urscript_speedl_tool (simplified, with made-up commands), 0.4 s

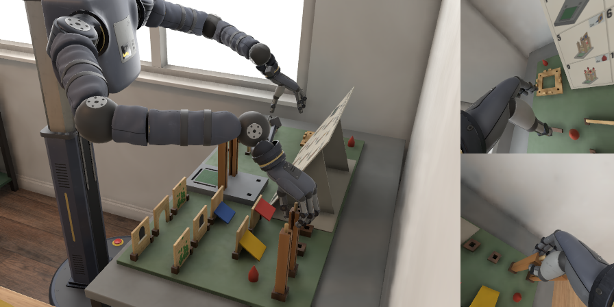R 155 606 830, 0 100 0, 92 0 -38, 21, tips 15 28 124, 21 64 125, 4 64 125, -13 61 122, -27 65 109. L 211 650 1518, 0 100 -1, -100 0 -9, 88, tips 15 5 125, 21 -97 127, 4 -99 125, -12 -100 122, -28 -100 105. Base. Camera 784, 1 48 88, 100 -2 0

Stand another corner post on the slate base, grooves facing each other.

right: speedl(in_tool([0.000, 0.000, 0.000, 0.00, 0.00, 0.00]), a=5)
right: rq_move(245)
right: set_thumb([0.003, 0.020, -0.006])
right: set_index([0.000, -0.007, -0.001])
right: set_middle([-0.001, -0.001, -0.001])
right: set_ring([0.000, -0.002, 0.000])
right: set_little([0.001, -0.009, 0.000])
left: speedl(in_tool([0.000, 0.000, 0.000, 0.00, 0.00, 0.00]), a=5)
left: rq_move(20)
left: set_thumb([0.000, 0.000, 0.000])
left: set_index([0.000, 0.000, 0.000])
left: set_middle([0.000, 0.000, 0.000])
left: set_ring([0.000, 0.000, 0.000])
left: set_little([0.000, 0.000, 0.000])
set_base([0.000, 0.000, 0.000])
